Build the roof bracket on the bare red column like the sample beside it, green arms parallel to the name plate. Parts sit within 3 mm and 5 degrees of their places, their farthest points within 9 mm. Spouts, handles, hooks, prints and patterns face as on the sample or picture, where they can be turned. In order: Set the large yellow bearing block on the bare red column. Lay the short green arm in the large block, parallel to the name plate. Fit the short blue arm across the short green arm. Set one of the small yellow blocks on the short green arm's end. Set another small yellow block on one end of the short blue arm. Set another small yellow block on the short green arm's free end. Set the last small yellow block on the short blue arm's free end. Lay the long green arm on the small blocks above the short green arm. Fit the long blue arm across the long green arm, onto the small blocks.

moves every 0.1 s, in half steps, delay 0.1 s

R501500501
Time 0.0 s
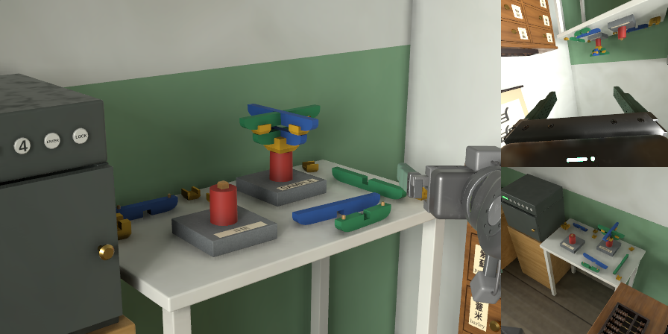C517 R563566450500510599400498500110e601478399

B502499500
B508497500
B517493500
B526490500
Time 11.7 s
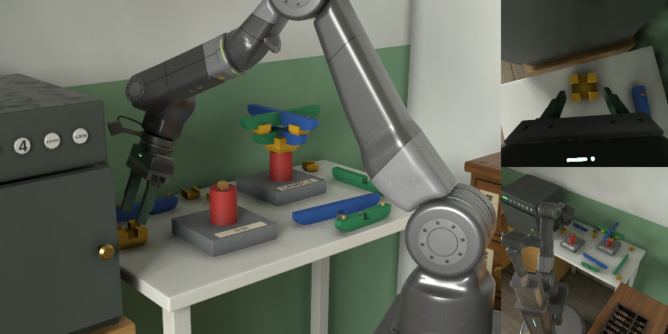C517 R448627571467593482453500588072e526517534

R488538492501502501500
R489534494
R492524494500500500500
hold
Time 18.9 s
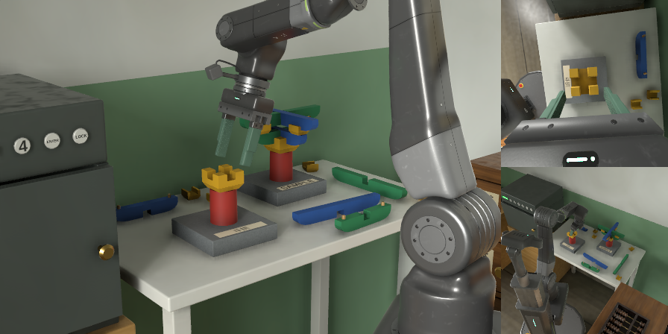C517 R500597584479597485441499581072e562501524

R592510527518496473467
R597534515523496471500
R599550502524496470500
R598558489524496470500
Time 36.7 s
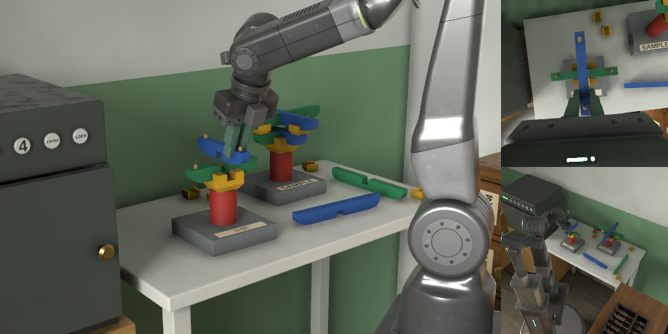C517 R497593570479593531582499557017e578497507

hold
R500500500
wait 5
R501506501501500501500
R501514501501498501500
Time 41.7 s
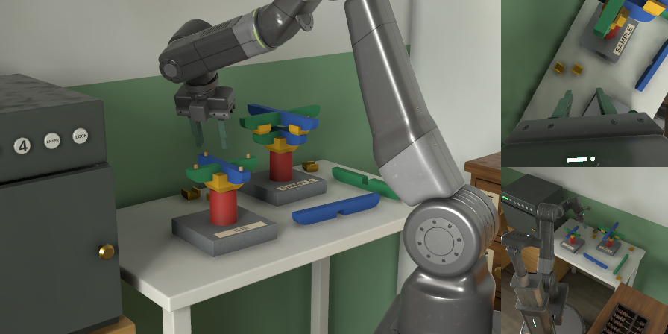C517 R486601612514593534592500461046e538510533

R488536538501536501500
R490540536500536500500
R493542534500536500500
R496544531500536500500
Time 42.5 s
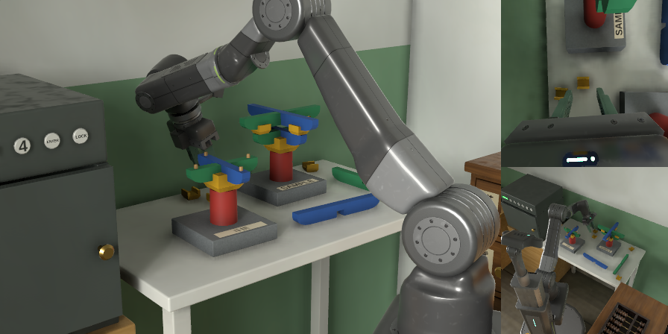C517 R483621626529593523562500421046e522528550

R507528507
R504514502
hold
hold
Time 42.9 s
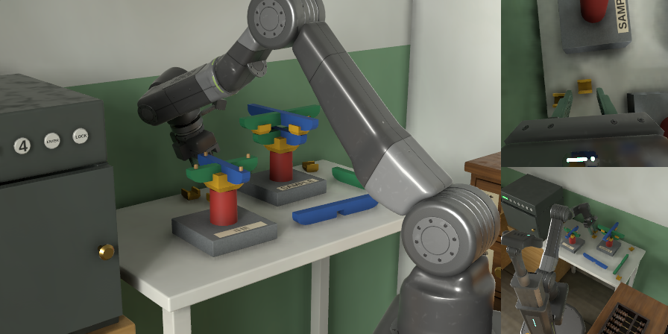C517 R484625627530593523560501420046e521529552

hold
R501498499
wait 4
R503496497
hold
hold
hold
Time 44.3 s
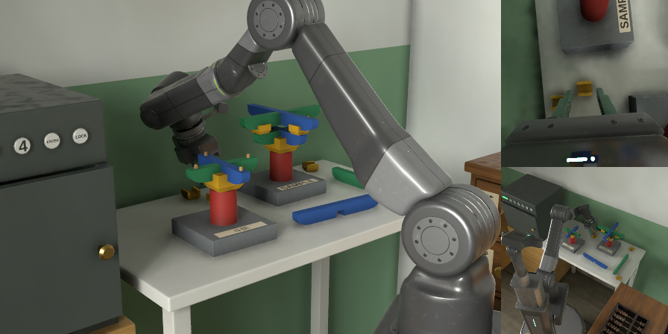C517 R485630628530593523560500420046e520531554

R512534508
R508524503
R506510500
hold
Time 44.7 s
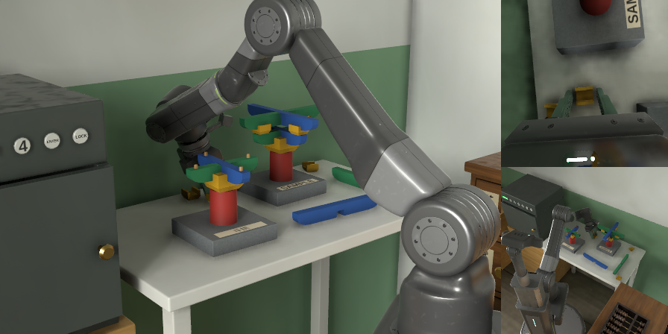C517 R487635629530593522560500420046e519533556

hold
R499498499500500500460
R500498500500500500460
R501498499500500500460
hold
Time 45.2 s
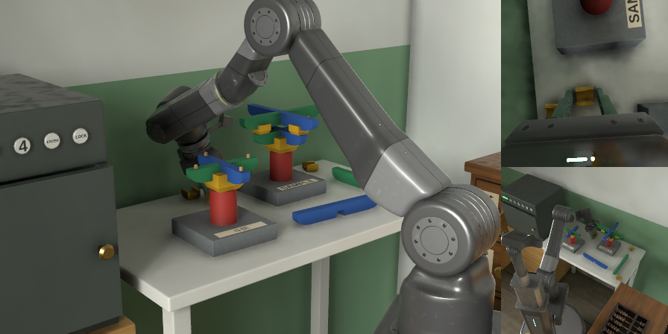C517 R487635630530593522560500420046e519533556

hold
R500498497500500500469
hold
hold
hold
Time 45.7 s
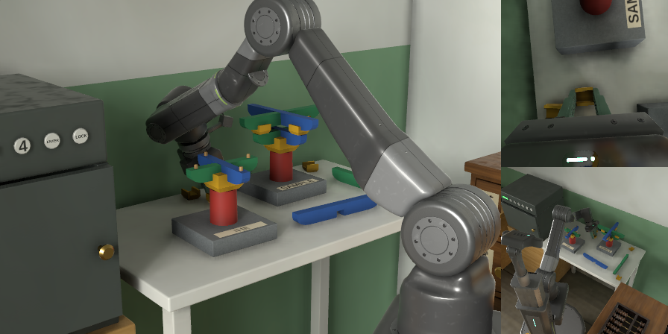C517 R487635629530593522560500420031e519533556

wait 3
R501486499
R501472499
R502454496500492500500
R500442492500484500500
R499436487500476500500
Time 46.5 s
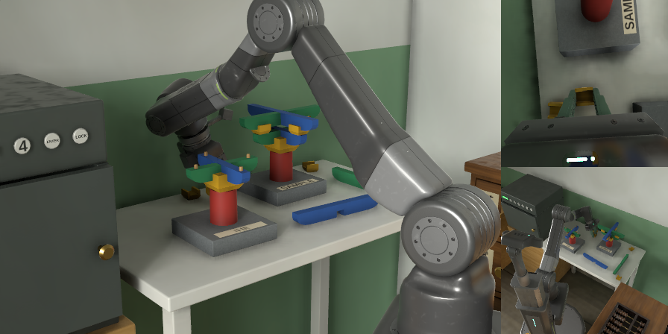C517 R487627629528593524564500424031e523528553

R497438484500468500500
R495440480500464500500
R497442476500464500500
R497444473500464500500
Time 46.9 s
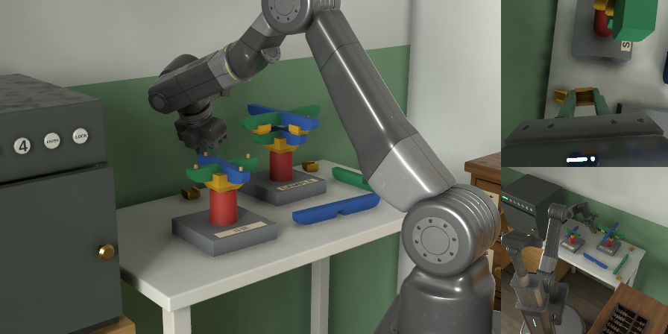C517 R486615625522593530580500440031e529520545

R496446469500464500500
R495450462500464500500
R495452459500464500500
R495456456500464500500
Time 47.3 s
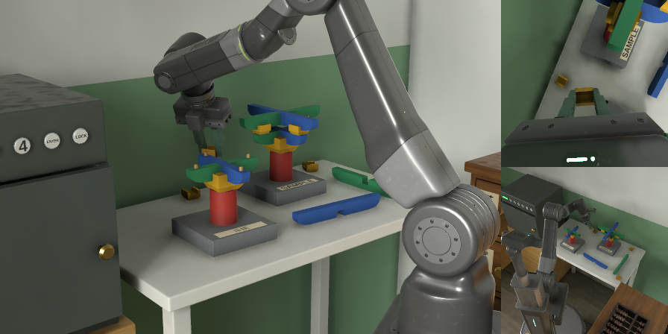C517 R485604618513593535593500464031e537512536

R495460453500464500500
R495464450500464500500
R494466446500464500500
R493470444500464500500
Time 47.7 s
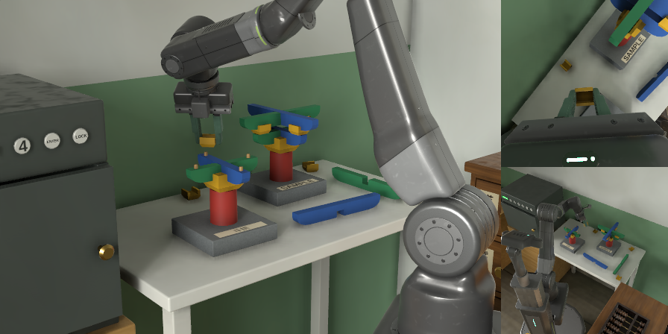C517 R484596608504593537600500491031e545506527

R493474444500464500500
R493478442499464501500
R493480439499464501500
R493486439500464500500
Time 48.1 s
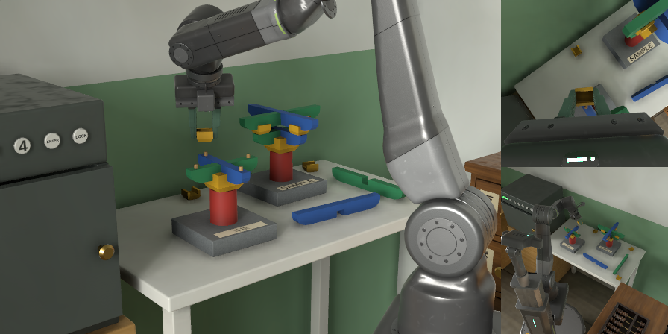C517 R482591596493593537598500518031e554502520

R492492437500462500500
R492496437500462500500
R493500436500466500500
R494508437499470501500
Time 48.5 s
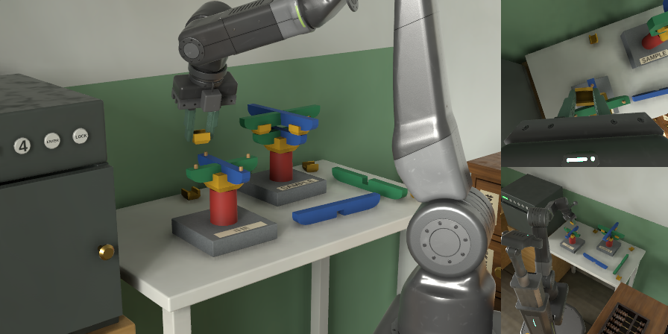C517 R480589580482593534588500548031e561500514

R496516442497476500500
R496518457
R498518474500496500500
R501510489
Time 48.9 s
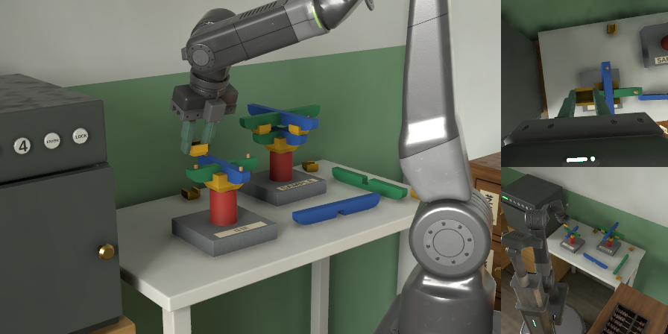C517 R479593571479593531582500557031e563499511

hold
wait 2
R500500500
hold
hold
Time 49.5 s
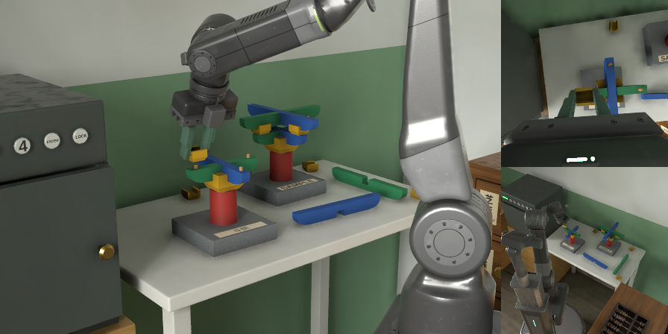C517 R479594571478593531582500557031e563499511

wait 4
R503504500500498500500
R503510500
R501512501
R500512500500500500515
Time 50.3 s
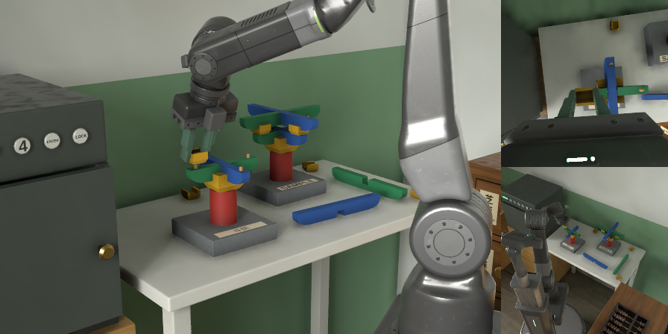C517 R479596571478593530581500558031e563499512

hold
R501502499
hold
hold
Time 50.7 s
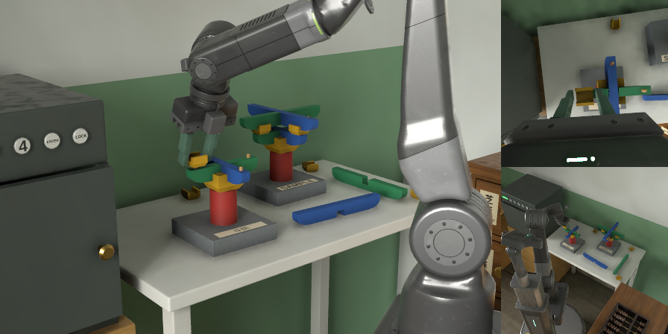C517 R479597571478593530581500558046e562499512

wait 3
R500488500
R497476506
R486470523
R472474547
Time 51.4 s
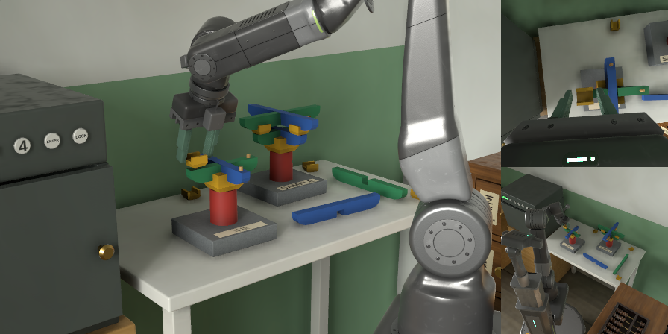C517 R478593572478593530581500558046e562499512

R468490572501502501500
R472506591503504503500
R481522598
R492536599504502502500
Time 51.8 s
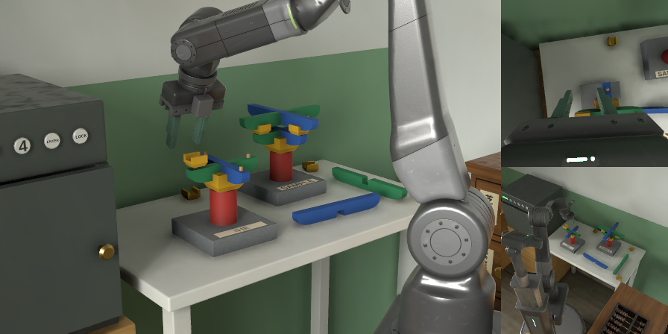C517 R471593591478592531582501557046e551503521

R504544596504504502500
R512548594
R518554591503504503500
R518556589
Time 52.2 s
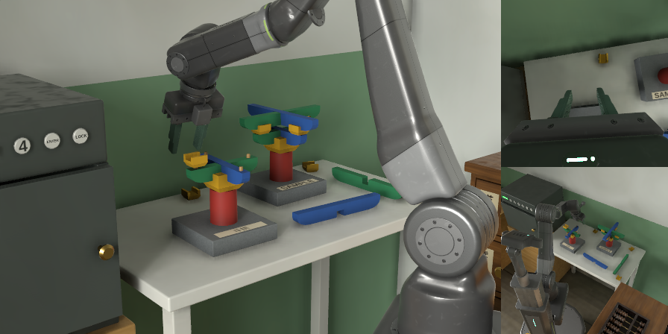C517 R472603610478592533583500555046e542508533

R514560584504502502500
R509562578504504502500
R503562562
R496556547
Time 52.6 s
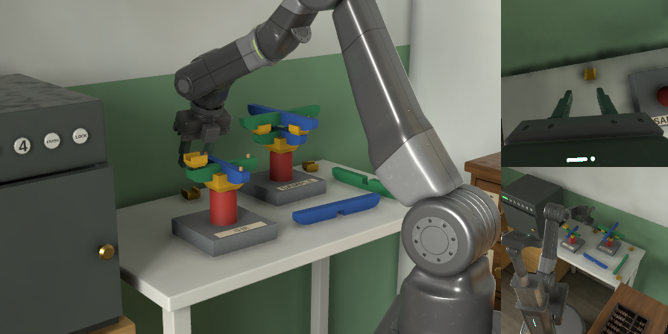C517 R475617628477591535585501553046e535516545

R494542529
R496528514
R498512504
hold
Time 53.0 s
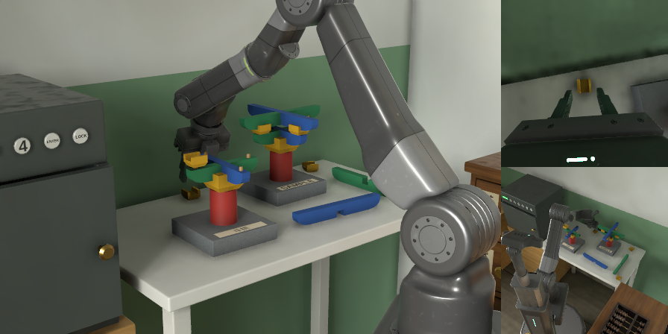C517 R474625634478591535585500553046e532521550

hold
hold
hold
R496508501503502500500
R494520505
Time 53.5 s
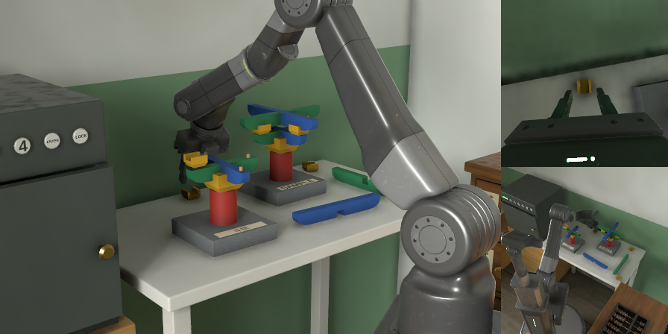C517 R473627634478590537585500552046e531521551

R491534511
R492538515500502500500
R492534512
R495524507
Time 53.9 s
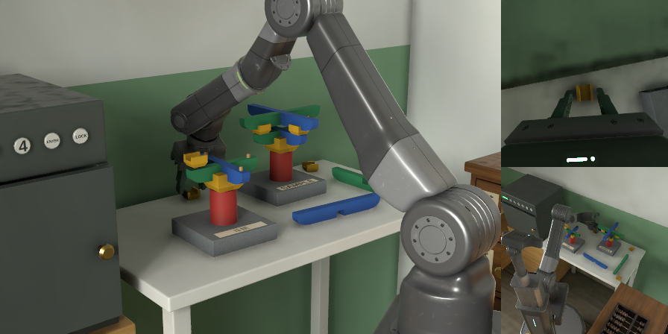C517 R471634637478590537586500551046e527526555

R498510504
hold
hold
R500498497500500500460
R500498497500500500460
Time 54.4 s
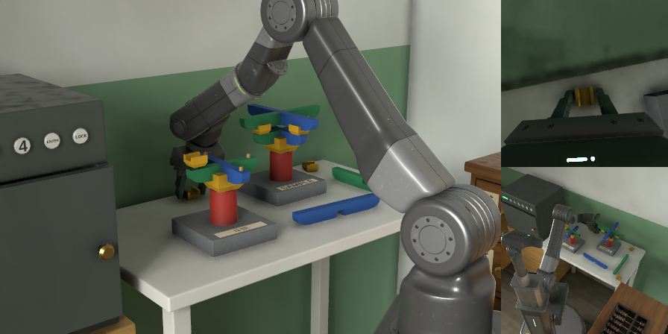C517 R471635638478590537586500551046e526527555

R500498497500500500460
hold
R501498499501500501469
hold
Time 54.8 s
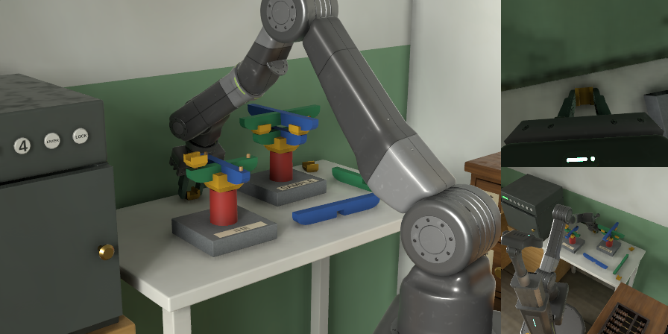C517 R471635638478590537586500551031e526527555

hold
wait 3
R500484497
R502470496
R503448492
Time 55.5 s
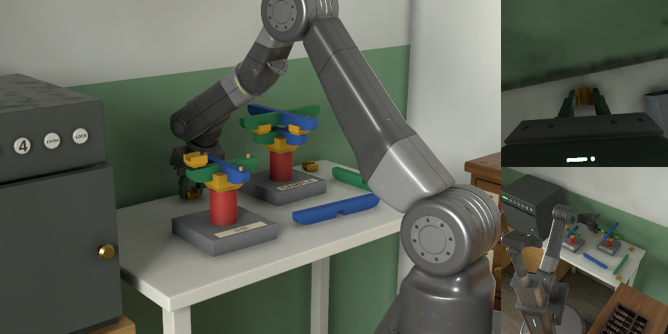C517 R471633637478590537586500551031e527526554

R505430487
R510414472500496500500
R515408457499494499500
R520412439499494499500
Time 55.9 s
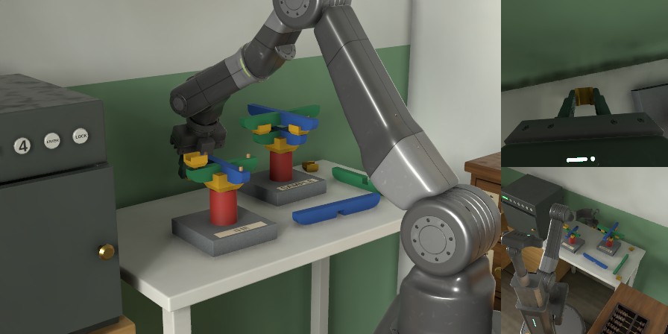C517 R472618633477590537585500553031e535517546

R521424425500494500500
R520434415500494500500
R520440409500494500500
R520448406
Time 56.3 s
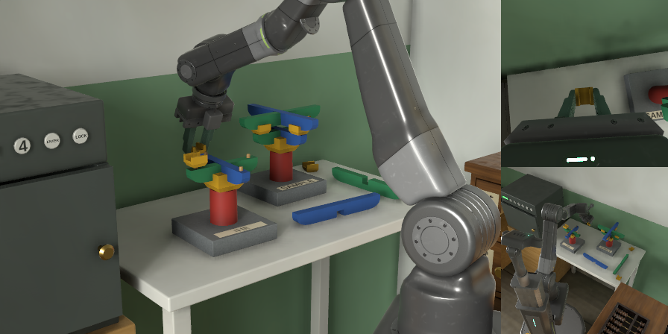C517 R477602617476590536582500557031e547507531

R520454406
R518464413
R516476426
R514492447
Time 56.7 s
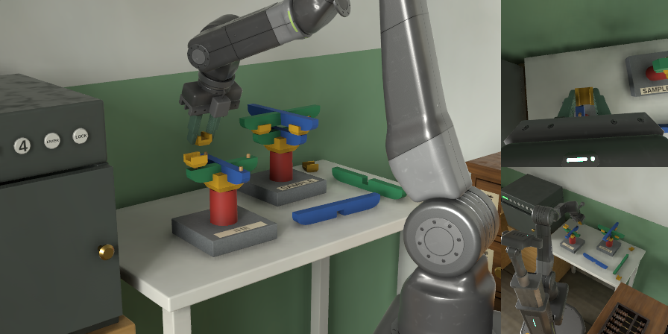C517 R481593596475590536582500557031e558501519

R509504468
R505506485
hold
hold
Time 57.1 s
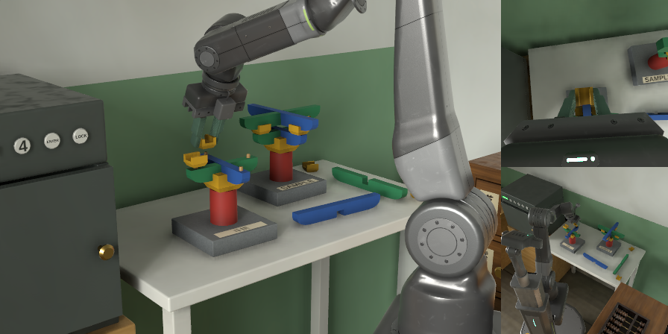C517 R482593591475590535582500557031e560500517

hold
hold
R501504501
R501510501
R501512501
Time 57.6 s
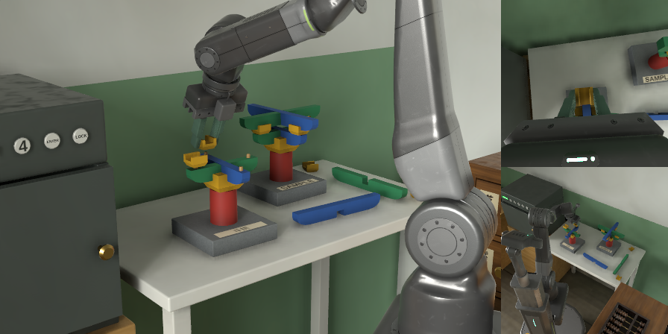C517 R482595592475590535582500557031e559500517

R503512500500500500516
R501508499
hold
hold
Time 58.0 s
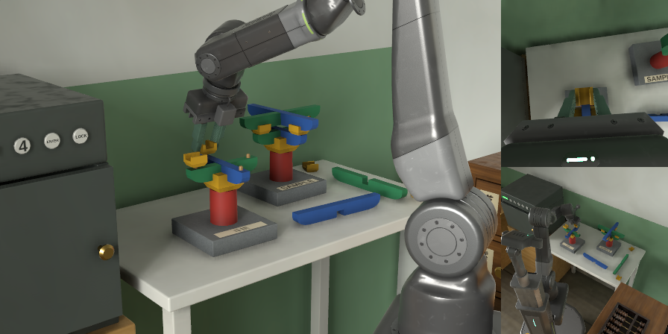C517 R482596592475590535582500557031e559501518

hold
hold
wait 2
R504488496
R509474489
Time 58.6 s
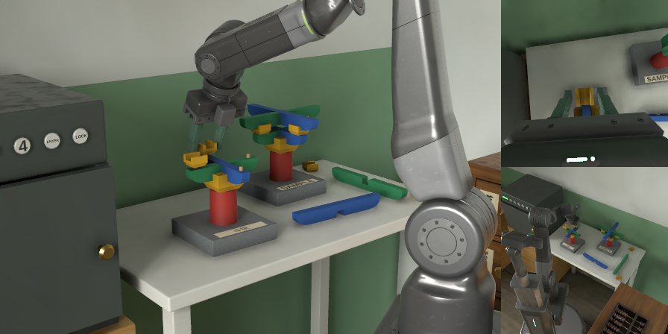C517 R483595591475590535582500557047e559500518

R519458480500502500500
R531450475499508501500
R548454473497514500500
R564466475499520499500
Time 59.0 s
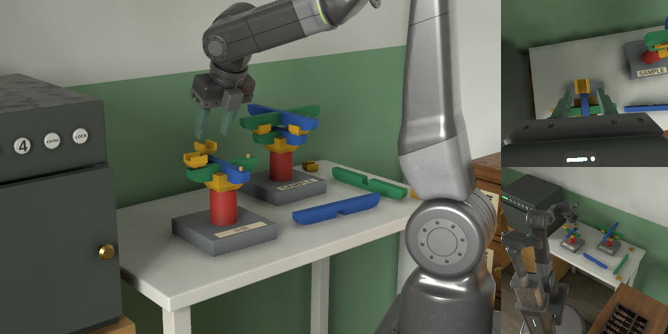C517 R489586587477591536585501553047e569498512

R580488484500528500500
R591510496499534499500
R597526509499536499500
R595534519499536499500
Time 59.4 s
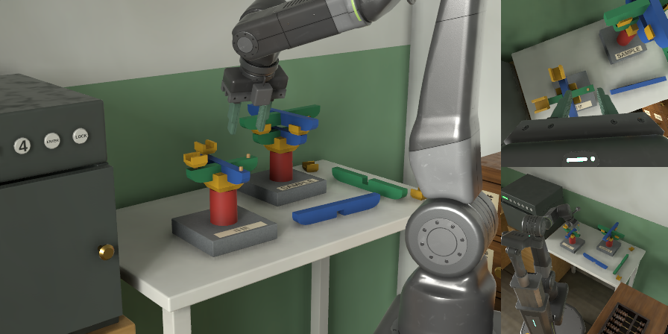C517 R508587586487591539595500531047e579497506

R596534526499538499500
R593536531499538499500
R593536534499538499500
R590534537500536500500
